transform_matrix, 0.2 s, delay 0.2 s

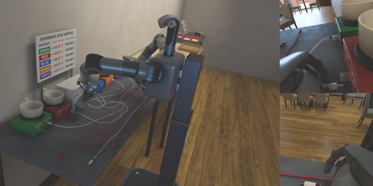R 222 -333 48, 1 -51 -86, -98 18 -12, 9, tips 17 28 107, 25 64 109, 6 44 75, -13 41 66. L 539 226 30, 41 5 -91, 29 -95 8, 0, tips 16 -33 108, 24 -53 110, 6 -45 64, -14 -43 57. Base. Camera -207 1378 827, 25 -88 -41, -93 -33 13
right matrix: -0.220 -0.975 0.014 0.222 -0.840 0.182 -0.510 -0.333 0.495 -0.125 -0.860 0.048; gripper: 0.009; thumb: 0.017 0.028 0.107; index: 0.025 0.064 0.109; middle: 0.006 0.044 0.075; ring: -0.013 0.041 0.066
left matrix: 0.864 0.286 0.415 0.539 0.293 -0.955 0.048 0.226 0.410 0.080 -0.909 0.030; gripper: 0.000; thumb: 0.016 -0.033 0.108; index: 0.024 -0.053 0.110; middle: 0.006 -0.045 0.064; ring: -0.014 -0.043 0.057
base: 0.000 0.000 0.000

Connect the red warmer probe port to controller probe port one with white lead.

right thumb: 0.017 0.029 0.107; middle: 0.006 0.044 0.074
left matrix: 0.868 0.282 0.409 0.554 0.288 -0.956 0.047 0.226 0.405 0.077 -0.911 0.030; thumb: 0.021 -0.046 0.102; index: 0.024 -0.042 0.102; ring: -0.013 -0.043 0.057
